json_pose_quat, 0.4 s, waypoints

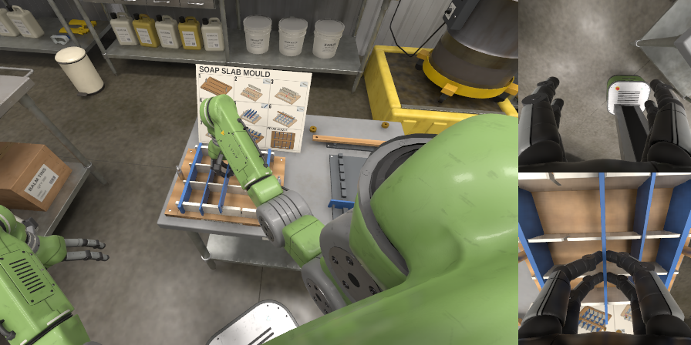R 549 -211 94, 1 2 -100, 64 77 2, 0, tips 18 -7 145, 18 7 146, -18 7 145, -18 -7 146. L 477 268 128, 0 0 -100, 0 -100 0, 126, tips 18 74 147, 18 -74 147, -18 -74 147, -18 74 147. Base. Head -33 55. Camera 94 -39 768, 48 -31 -82, -55 -84 0
{"right": {"position": [0.549, -0.211, 0.094], "rotation": [0.000, 0.342, 0.940, 0.010], "gripper": 0.000, "thumb": [0.018, -0.007, 0.145], "index": [0.018, 0.007, 0.146], "middle": [-0.018, 0.007, 0.145], "ring": [-0.018, -0.007, 0.146]}, "left": {"position": [0.477, 0.268, 0.128], "rotation": [0.000, -1.000, 0.000, 0.001], "gripper": 0.126, "thumb": [0.018, 0.074, 0.147], "index": [0.018, -0.074, 0.147], "middle": [-0.018, -0.074, 0.147], "ring": [-0.018, 0.074, 0.147]}, "base": [0.000, 0.000, 0.000], "head": [-0.579, 0.964]}

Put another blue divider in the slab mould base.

{"right": {"position": [0.549, -0.210, 0.069], "rotation": [0.001, 0.342, 0.940, 0.010], "thumb": [0.018, 0.025, 0.123], "index": [0.018, -0.038, 0.109], "middle": [-0.018, -0.034, 0.112], "ring": [-0.018, 0.036, 0.111]}}
